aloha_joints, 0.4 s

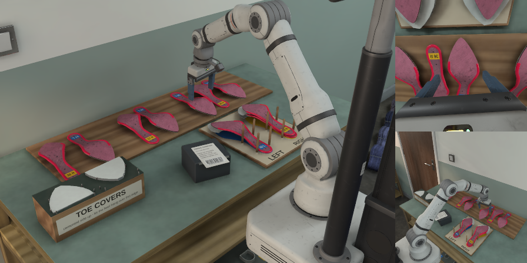R joints 12 40 81 -2 52 -15, 697 -141 87, 12 -6 -99, -7 100 -7, 100. Torso joints 429. Base. Camera -419 921 833, 63 -59 -51, -68 -73 1
[0.207, 0.694, 1.406, -0.043, 0.914, -0.257, 0.91, 0.429, 0.000, 0.000, 0.000]

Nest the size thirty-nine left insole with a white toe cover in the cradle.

[0.196, 0.729, 1.377, -0.037, 0.887, -0.266, 0.91, 0.429, 0.000, 0.000, 0.000]
